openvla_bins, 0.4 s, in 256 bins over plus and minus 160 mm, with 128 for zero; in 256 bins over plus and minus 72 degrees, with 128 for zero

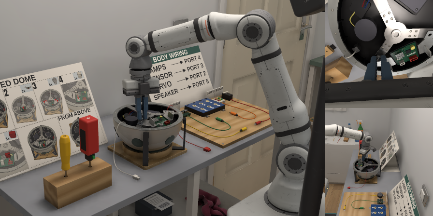R -66 24 1605, 3 97 23, 95 -10 31, 8. Base. Camera 795, 3 -92 -38

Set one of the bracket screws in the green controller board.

130 129 127 128 128 128 0 128 128 128
